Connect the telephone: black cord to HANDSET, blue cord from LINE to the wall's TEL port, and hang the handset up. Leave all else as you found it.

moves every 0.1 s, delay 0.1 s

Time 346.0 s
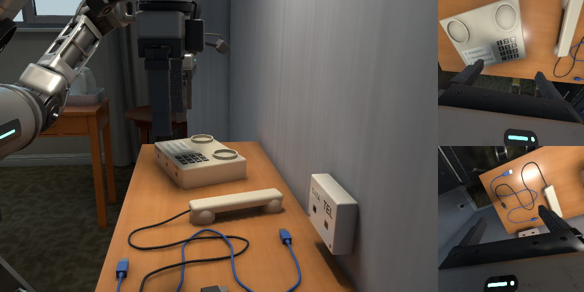C518 R485530368500600500502500600110e442487311 L482547454500600500498500400110e426494500

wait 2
L500499502500499500500
L499498505500498499500
L499497508500497498500
L498496511500495498500e490500504
L498495513500494498500e487499504
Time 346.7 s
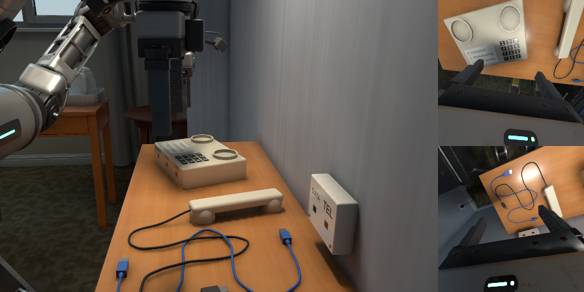C518 R485530368500600500502500600110e442488311 L481546458502600500503500400110e423494501

L497494515499493497500e485500506
L496493518499491497500e482502509
L495493520498490496500e481504509
L494494521498490496500e479506510
L493494522497490496500e478508510
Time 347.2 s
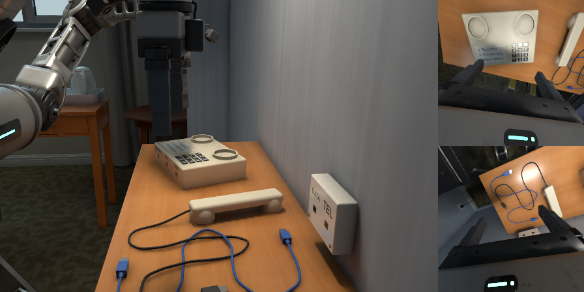C518 R485530368500600500502500600110e442487311 L479543467509600498520496402110e413496506

L492495522496489496500e477510511
L491496522496488496500e477512512
L490498521495488496500e478514511
L490500519494489497500e479518512
L491501517493490497500e481520512
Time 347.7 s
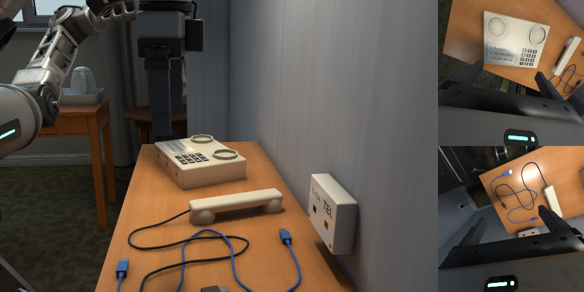C518 R485530368500600500502500600110e442488311 L474541479517598491539485409110e401504513

L492503514493490497500e483522511
L492505511492491497500e485524511
L493506508492492497500e488525510
L495507505492493498500e492525509
L497508501491494498500e496526508
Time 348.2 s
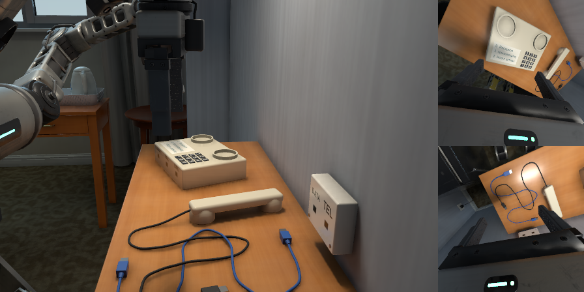C518 R485530368500600500502500600110e442487311 L470544484525595479552469420110e393518519

L499508496491496498500e499527508
L501507493492498498500e503526507
L502506490493499499500e508525506
L503505487494499499500e511523505
L504504485494500499500e514521504
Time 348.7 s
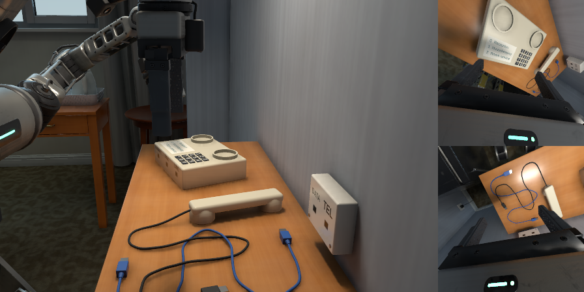C518 R485530368500600500502500600110e442488311 L471547480529590467554456429110e395531522

L505503483495502499500e516518503
L506501482496502499500e518514503
L506500481497503499500e518512501
L505498480499503498500e519508500
L504498481500503498500e519506499
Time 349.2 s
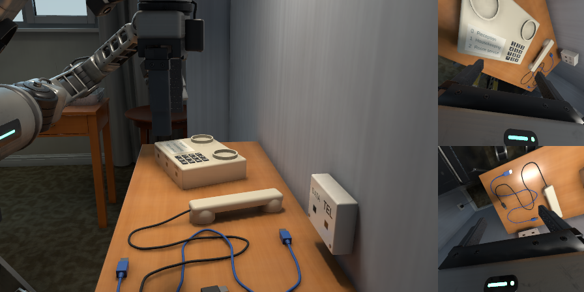C518 R485530368500600500502500600110e442488311 L474548470529587460550450429110e405539523

L503497481500503499500e519504498
Re500499499 L503497482501503499500e517499498
L503496483501503499500e515497497
Re500501500 L502495484502503498500e515495497
L502496486503503498500e513496497
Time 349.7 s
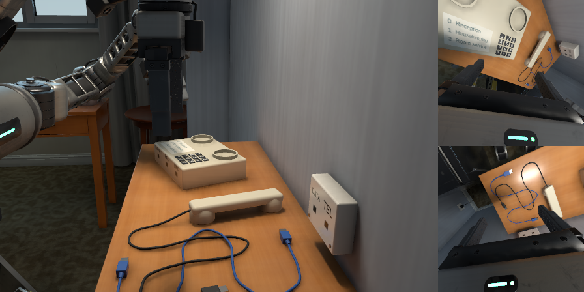C518 R485530368500600500502500600110e442487311 L475546460529587460545451425110e414539522

L501496488e511495497
L501496490502501499500e510495497
L501497492502501499500e508493497
L500497493502501499500
L500498495502501499500
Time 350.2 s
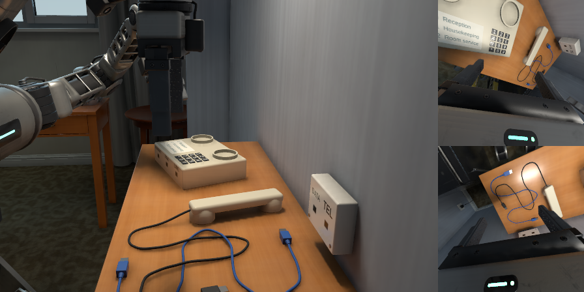C518 R485530368500600500502500600110e442487311 L476544455530588463542453422110e419536521

L500499496
hold
hold
hold
B498500505
B494500516
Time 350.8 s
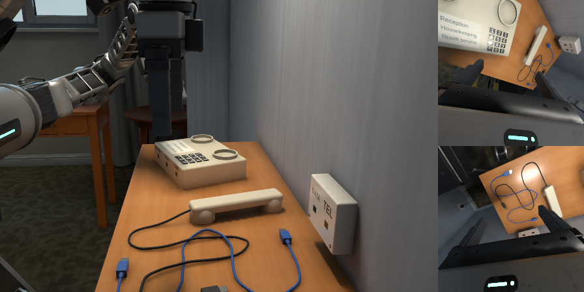C518 R485530368500600500501500600110e442487311 L475544454530588464542454422110e420535520

B488500531
B482499545
R499499501 L499499501 B477499556
R499500501 B473499564
B472498570
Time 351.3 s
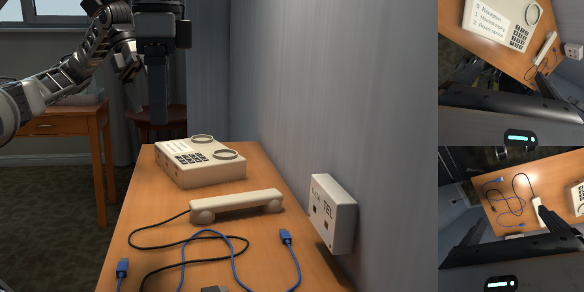C518 R478530385500600500484500599110e446487322 L453544469536588470555454430110e387535523

R500500501 L499500500 B471498572
B471498571
B473498567
B476498560
B480499550
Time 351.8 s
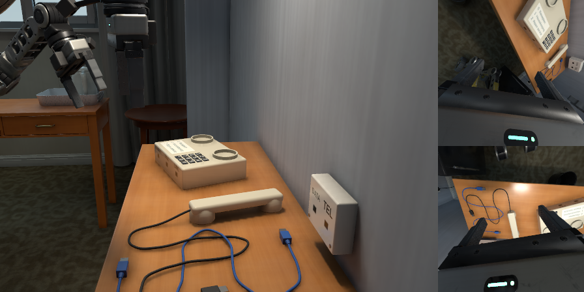C518 R462530407500600500459500591110e447487338 L416544481543588480571454447110e338536517

R500500499 B485500538
R500500499 B491500524
B497500510
R502501499 L502500499
hold
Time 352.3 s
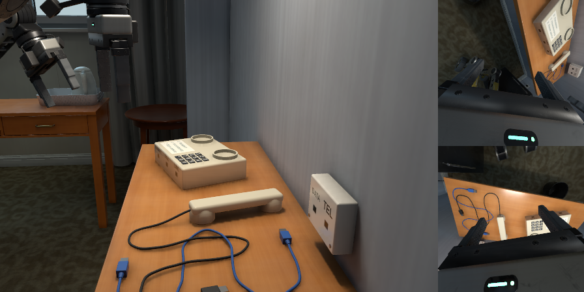C518 R456530413500600500452500588110e447487342 L405544483544588484575454453110e324535513

hold
hold
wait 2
R505506492501501498482
R512513482502501496463
R520520471502502493500
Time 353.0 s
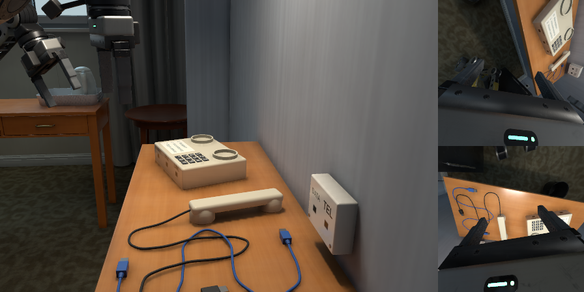C518 R457532410502600501453500588078e448489337 L405544483544588484575454453110e325535513

R524525465503503491482e503512459
R526527461504503491500e501515454
R527527460504503491481e500520454
R527528460503504491500e500525456
R527528460503504490500e501534456
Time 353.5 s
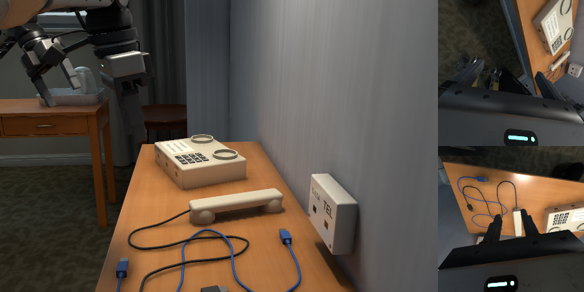C518 R471546391518598507457502590036e449499314 L405544483544588484575454453110e325535513

R527528460504503490500e500541456
R527528460504503491500
R527528460504503491500
R526528461504503491500
R525526462504503491500
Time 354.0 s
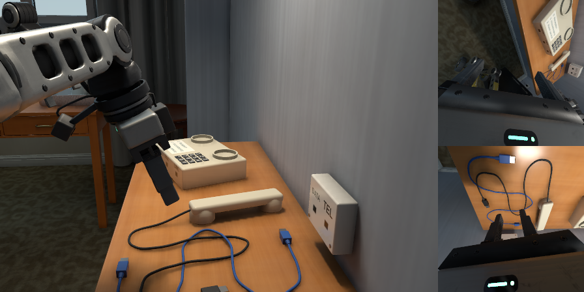C518 R486561369536593513463501593036e446522291 L405544483544588484575454453110e325535513

R523523466504503492500
R517517475503502494500
R511511483501502496500
R507506490500501497500
R504504494
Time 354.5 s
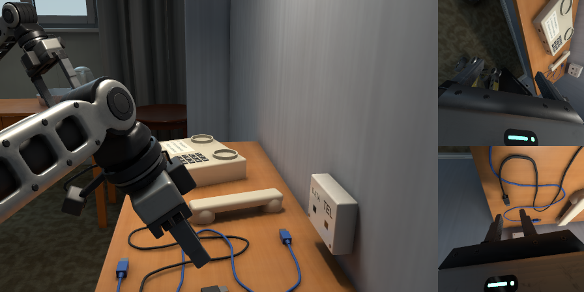C518 R495571355547587516467500594036e438538282 L405544483544588484575454453110e325535513

hold
hold
hold
R502510501501501500500
R504520501
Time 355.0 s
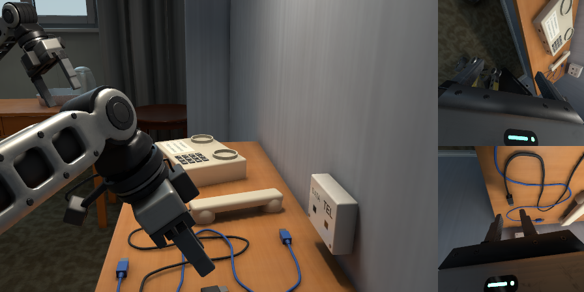C518 R496573354547587516468500595036e438539282 L405544483544588484575454453110e325535513

R504524501
R503523501500501500500
R502520501
R502516501
R501509501
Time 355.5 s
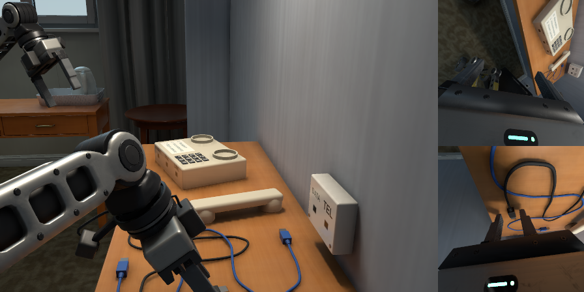C518 R498585354547587516469500595036e438540282 L405544483544588484575454453110e325535513

hold
hold
R500500500500500500464
hold
hold
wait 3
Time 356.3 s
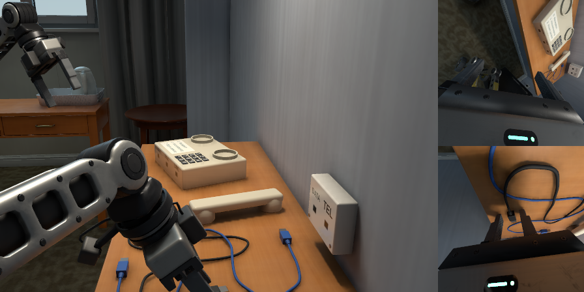C518 R498585355547587516469500595014e438540282 L405544483544588484575454453110e325535513

hold
hold
R500498500
R500491500
R500483500
R500478500
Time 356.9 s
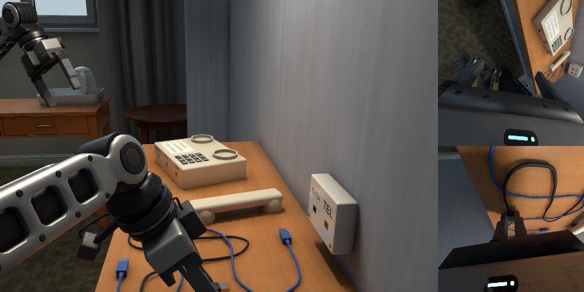C518 R498582355547587516469500595014e438539282 L405544483544588484575454453110e325535513

R500479500
R500487500
hold
hold
hold
R496500510 L511503502500500500473
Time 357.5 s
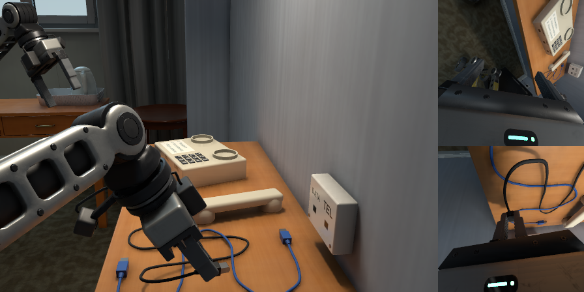C518 R498576354547587516469500595014e439538282 L405544483544588484575454453110e325535513

R491499521500499500500 L524506503500500500460
R487498534e519482516 L538509505500500500463
R483497544501499500500e526479526 L547510507500500500460
R481497549501498500500e528474534 L553512508500500500472
R480497550e527471538 L554513508500500500470
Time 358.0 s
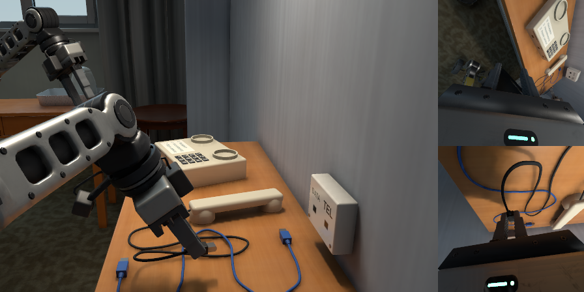C518 R491575371548586517468500595014e450528294 L423548485544588484575454452027e342535515

R480497550500498500500e526473544 L554512507
R480498550500498500500e523475548 L554512508
R481499550501498499500e519477550 L555512508
R480499550e515480552 L554512508
R480499550501498500500e511483554 L554512507
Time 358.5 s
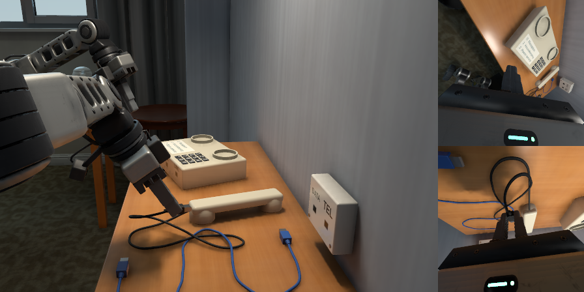C518 R480574398548586518464500593014e461514320 L452555489543589483575454452000e366535511

R480500550e508488555 L554512508501499499500
R481500550500498500500e505491555 L555511508
R481500550e501494554 L554512508
R480500550501498500500e497497553 L547514507
R480500550501498499500e493498551 L538515506
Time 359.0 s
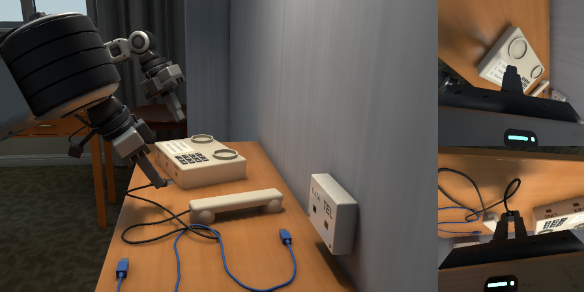C518 R470574426547586519462500593014e463509350 L481562493543589484575455453000e390535498

R480499550e489498550 L524517504
R480499550500498500500 L511518502
R480499550501498500500 L503511502
R480500549501498499500
R481501549
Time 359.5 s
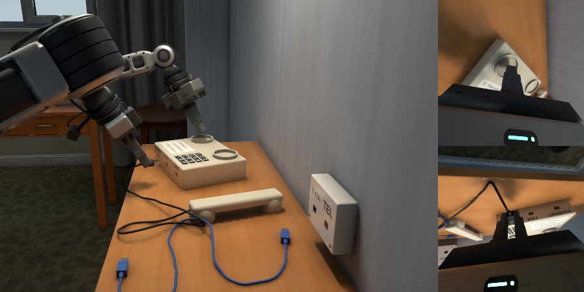C518 R459574453547586521460500591014e455511377 L490569494544588484575454453000e396537493

R481503549501498500500 L500500500
R486509542
R492514532501499499500
R500513520500499499500
R506509512
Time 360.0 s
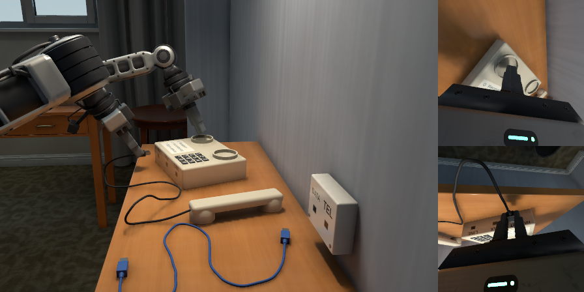C518 R451578475548585522458500591014e445518395 L490569494544588484575454453000e396537493

R507504506
R505502503
R503501501
hold
hold
